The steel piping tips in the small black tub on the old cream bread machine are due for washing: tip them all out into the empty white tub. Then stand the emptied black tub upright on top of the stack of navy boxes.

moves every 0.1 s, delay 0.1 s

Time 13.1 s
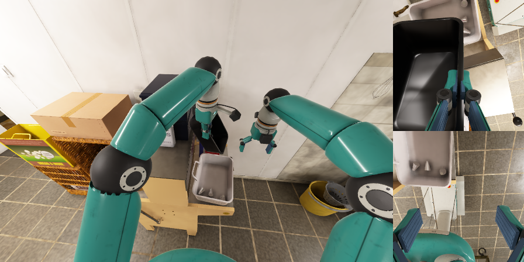C541 R559608337500600500599500489096e566549265 L508584340507600506456508411002e465552281

L500457490497479484500
L499457494499480483500
L498458498500480483500
L497460503501480483500
L496462508503480483500
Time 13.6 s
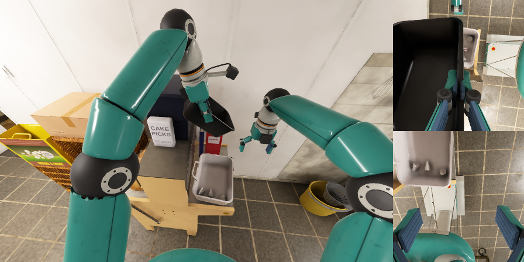C541 R559608337500600500599500489096e566549266 L508561336535593509498511401002e461549279

L494463513505479483500
L491466520506479484500
L488470527507479485500
L482476537508479486500
L477482544508479488500
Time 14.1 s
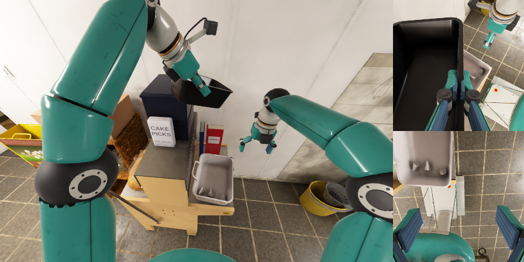C541 R559608337500600500599500489096e566549266 L504542345554577535540513409002e454546276

L473490548508479490500
L471497550508480492500
L469502549508481493500
L469506548508483495500
L472508544507485496500
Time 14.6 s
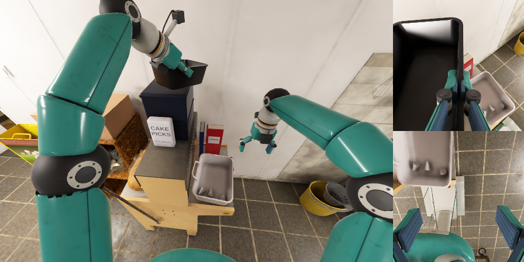C541 R559608337500600500599500489096e566549265 L489539371548560564574513433002e448548279

L478510538505487497500
L485510529504491499500
L491509521503495500500
L495509515502497500500
L497509512501498500500
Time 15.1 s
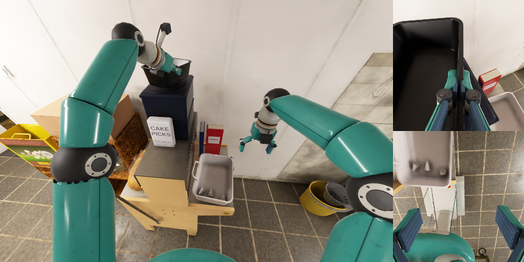C541 R559608337500600500599500489096e566549265 L478544390536552577586513451002e447553286

L499509507
L500507501
L500503498
hold
hold
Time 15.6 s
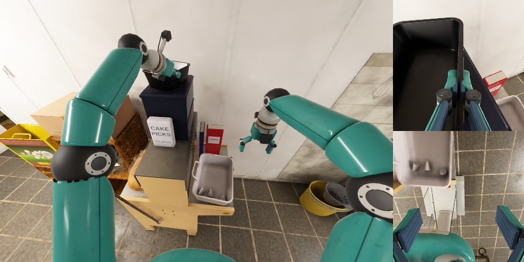C541 R559608337500600500599500489096e566549266 L478548394535551579587514453002e446553286

hold
L500502501500500500530
hold
hold
hold
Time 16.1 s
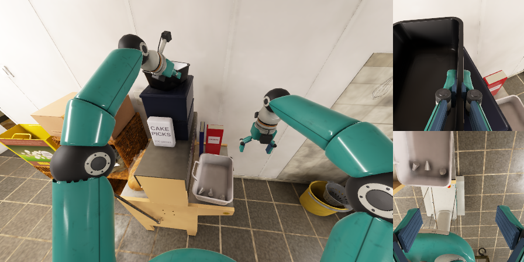C541 R559608337500600500599500489096e566549266 L477549394535551578587514453009e445553286

L500498499
hold
hold
hold
L499495497500500500504
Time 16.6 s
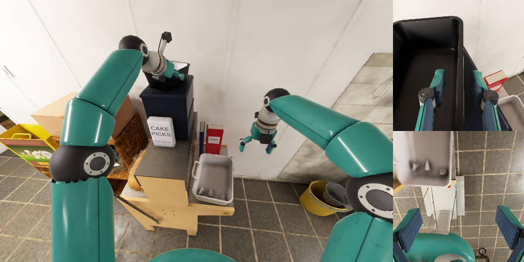C541 R559608337500600500599500489096e566549265 L478549394535551579587514453036e445553286

L497491492
L494484484500500500524
L491477477
L488470472500500500540
L487466468500500500539
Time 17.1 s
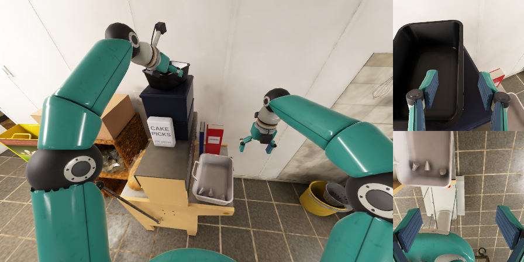C541 R559608337500600500599500489096e566549265 L474542386535551579587514453063e443550281

L487467468
L488472472
L492481482
L497491493
hold
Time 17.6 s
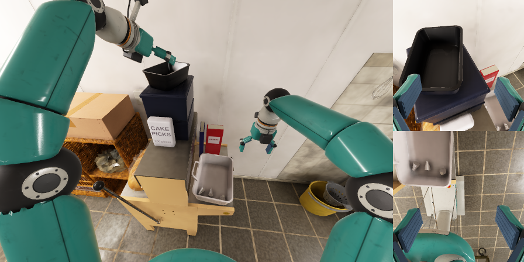C541 R559608337500600500599500489096e566549266 L468527373535551579587514453095e440545274

L501500500
hold
hold
hold
hold
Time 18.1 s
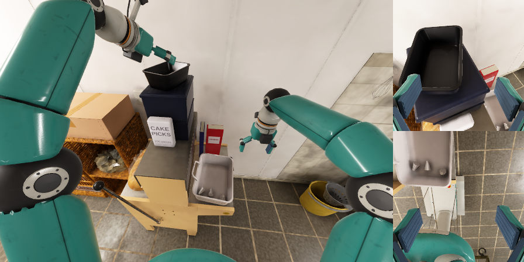C541 R559608337500600500599500489096e566549266 L468528373535551579587514453095e441545274

hold
hold
hold
hold
hold
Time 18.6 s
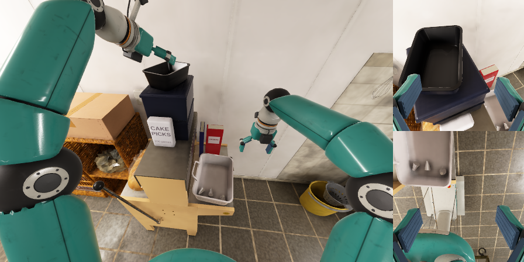C541 R559608337500600500599500489096e566549265 L468528373535551579587514453095e441545274

hold
hold
hold
hold
hold
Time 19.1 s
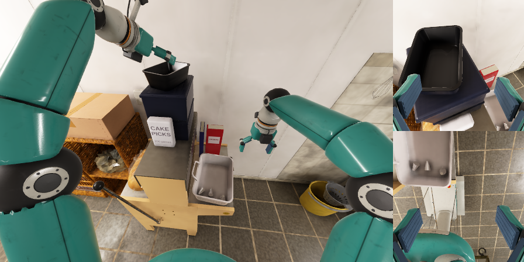C541 R559608337500600500599500489096e566549265 L468528373535551579587514453095e441545274

done
